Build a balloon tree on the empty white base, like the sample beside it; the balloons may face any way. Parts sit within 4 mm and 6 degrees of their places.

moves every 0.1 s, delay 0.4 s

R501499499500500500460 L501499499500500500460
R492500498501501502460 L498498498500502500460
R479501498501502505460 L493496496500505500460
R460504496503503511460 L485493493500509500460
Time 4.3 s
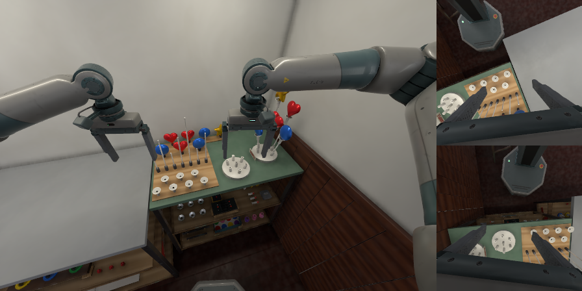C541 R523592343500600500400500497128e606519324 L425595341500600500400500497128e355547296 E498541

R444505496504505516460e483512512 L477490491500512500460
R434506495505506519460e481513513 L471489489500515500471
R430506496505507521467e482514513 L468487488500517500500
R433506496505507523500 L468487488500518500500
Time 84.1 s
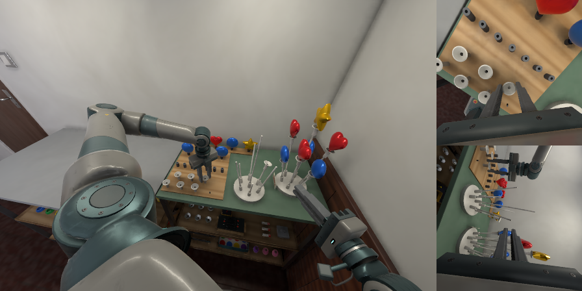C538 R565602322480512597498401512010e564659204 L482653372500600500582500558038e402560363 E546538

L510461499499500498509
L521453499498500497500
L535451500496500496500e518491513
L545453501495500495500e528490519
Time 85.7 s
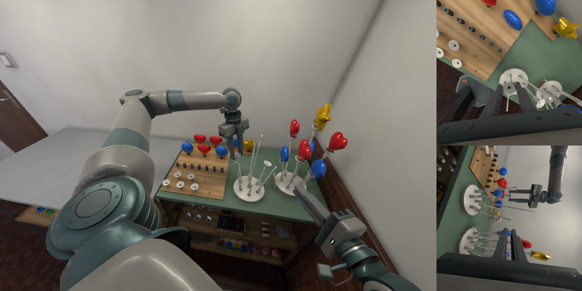C538 R564602322480512597498401512010e563659204 L523615375515598487581495558037e428553375 E546538

L500503498501500499500
L500507498501500498500
L500509498
L501509498
L502510497e502501502
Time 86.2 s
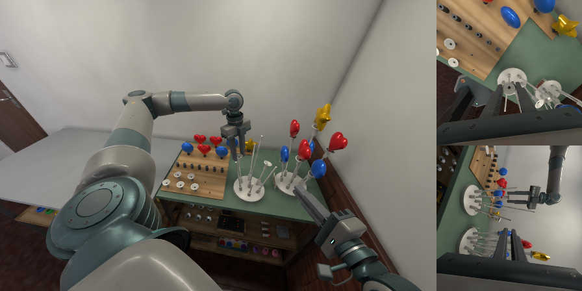C538 R564602322480512597498401512010e563659204 L524617375515598487581495558037e429553375 E546538

L502511496e503502502
L502508497e502501501
Le501502500
hold
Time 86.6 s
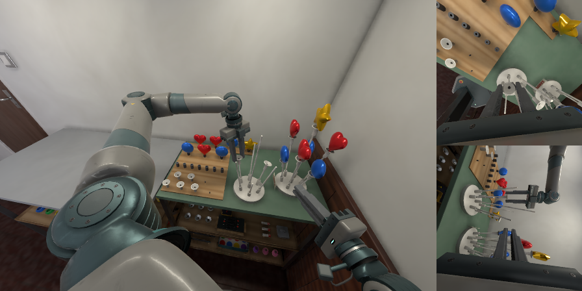C538 R564602322480512597498401512010e564659204 L524620374517598488581493558037e428555375 E546538

hold
hold
L500499499500500500517
hold
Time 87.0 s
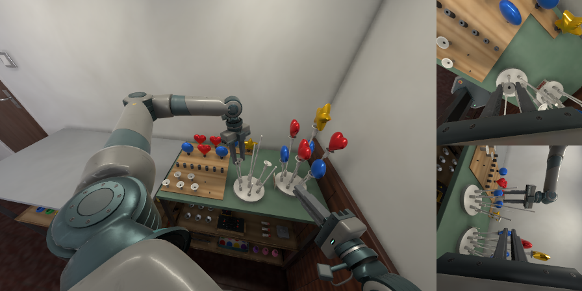C538 R564602322480512597498401512010e564659204 L525623374517598488581493558037e428555375 E546538

hold
hold
L499494499
L497484500
L490478499
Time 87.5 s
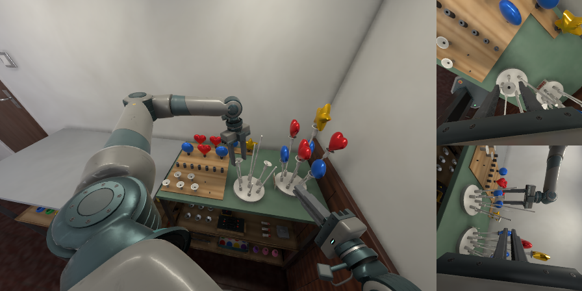C538 R564602322480512597498401512010e563659204 L524623374517598488581493558054e428555375 E546538

L479478496501500501500
L464487491502500503500
L451496486503500504500
L443507482503500505500
L439515480503500505500
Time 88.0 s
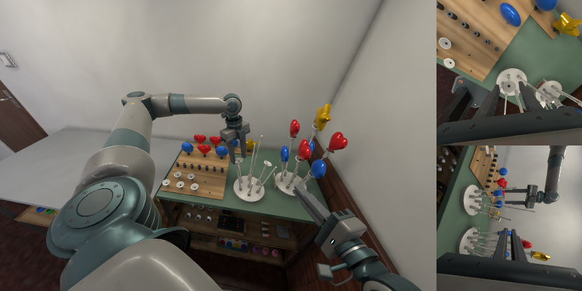C538 R564602322480512597498401512010e563659204 L523618374517598488581493558054e425553374 E546538

L439522481504500506500
L441527481504500506500
L444532482504500506500
L447536482504500506500
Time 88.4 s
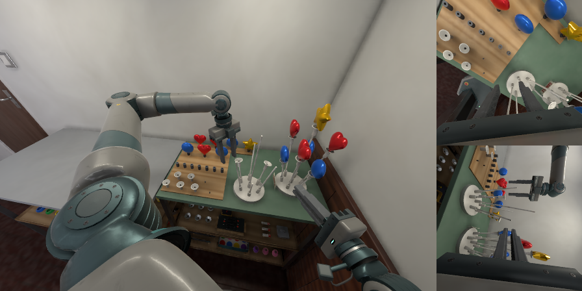C538 R564602322479512597498401512010e564659204 L507617370513599491581494558054e411554368 E546538

L450539483503500506500
L454540484503500505500
L464538487502500504500
L477534491502500503500
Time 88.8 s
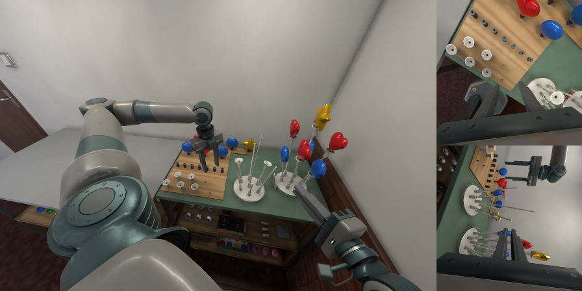C538 R565602322480512597498401512010e564659204 L487627364507600496582497558054e396556359 E546538

L489524495
L496513498
hold
hold
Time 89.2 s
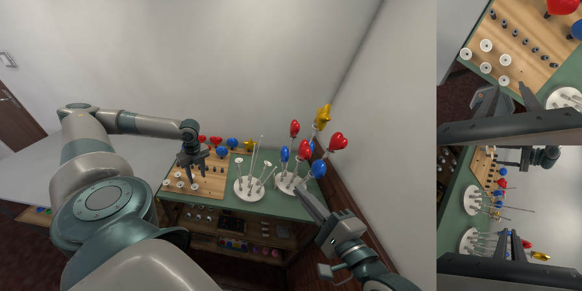C538 R565602322480512597498401512010e564659204 L472641360501600499582499558054e389556352 E546538

L500499498
hold
L500503499500500500490
L501510499
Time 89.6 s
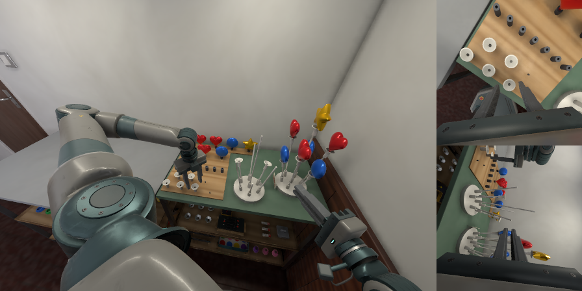C538 R565602322480512597498401512010e564659204 L470646359500600500582500558054e389556352 E546538

L501516499
L501517499
L500513499
hold
hold
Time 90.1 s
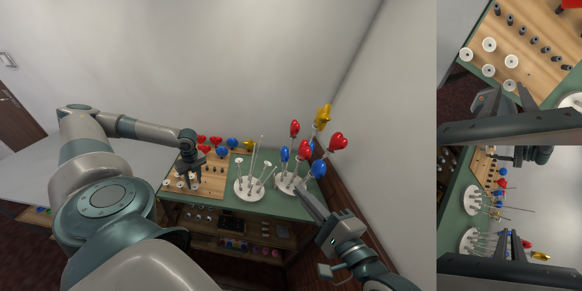C538 R565602322480512597498401512010e564659204 L470648359500600500582500558044e390557353 E546538

hold
hold
L500499499500500500497
L500499499500500500496
